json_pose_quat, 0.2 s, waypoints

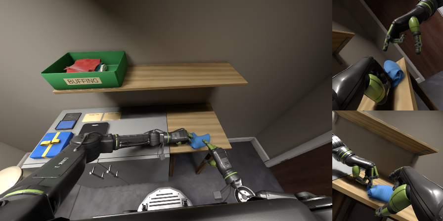R 311 -227 871, 65 27 -71, 74 2 68, 62, tips 15 -5 124, 15 99 125, 6 44 74, -10 40 66, -22 40 59. L 388 -173 826, 5 -66 -75, -4 75 -66, 0, tips 21 -44 80, 17 -48 124, 6 -43 74, -10 -40 66, -22 -38 60. Base. Camera 100 -9 1441, 67 -5 -74, -8 -100 0
{"right": {"position": [0.311, -0.227, 0.871], "rotation": [0.167, 0.612, 0.693, 0.342], "gripper": 0.062, "thumb": [0.015, -0.005, 0.124], "index": [0.015, 0.099, 0.125], "middle": [0.006, 0.044, 0.074], "ring": [-0.010, 0.040, 0.066], "little": [-0.022, 0.040, 0.059]}, "left": {"position": [0.388, -0.173, 0.826], "rotation": [0.016, -0.029, 0.934, -0.355], "gripper": 0.000, "thumb": [0.021, -0.044, 0.080], "index": [0.017, -0.048, 0.124], "middle": [0.006, -0.043, 0.074], "ring": [-0.010, -0.040, 0.066], "little": [-0.022, -0.038, 0.060]}, "base": [0.000, 0.000, 0.000]}

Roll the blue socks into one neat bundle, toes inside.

{"right": {"position": [0.319, -0.224, 0.856], "rotation": [0.203, 0.608, 0.680, 0.357], "ring": [-0.010, 0.041, 0.065], "little": [-0.021, 0.040, 0.059]}, "left": {"thumb": [0.021, -0.045, 0.081], "index": [0.017, -0.049, 0.125], "middle": [0.006, -0.044, 0.074]}}
